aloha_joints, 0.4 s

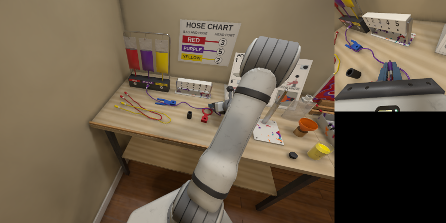R joints 58 35 115 -89 -45 -131, 489 -393 57, 80 6 -60, -2 -99 -13, 12. Torso joints 414. Base. Camera -2 117 649, 65 -29 -70, -41 -91 0
[1.016, 0.605, 2.007, -1.554, -0.788, -2.289, 0.11, 0.414, 0.000, 0.000, 0.000]

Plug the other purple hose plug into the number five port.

[0.853, 0.561, 2.092, -1.070, -0.594, -2.384, 0.00, 0.414, 0.000, 0.000, 0.000]
